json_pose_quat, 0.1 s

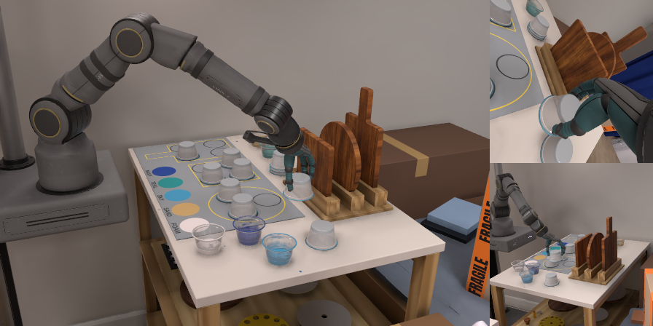R 557 -185 121, 3 -5 -100, 88 48 0, 53, tips 13 7 105, 20 72 106, 5 72 105. Base. Camera 53 -1148 616, 33 86 -38, 93 -36 0
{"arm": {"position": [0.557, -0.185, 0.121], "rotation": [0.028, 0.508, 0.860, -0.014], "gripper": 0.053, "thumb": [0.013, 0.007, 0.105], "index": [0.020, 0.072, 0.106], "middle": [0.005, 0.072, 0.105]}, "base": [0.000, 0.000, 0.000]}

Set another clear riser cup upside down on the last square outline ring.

{"arm": {"position": [0.538, -0.110, 0.126], "rotation": [0.024, 0.490, 0.872, -0.015], "gripper": 0.038, "thumb": [0.013, 0.014, 0.105], "index": [0.020, 0.069, 0.106], "middle": [0.005, 0.067, 0.105]}}
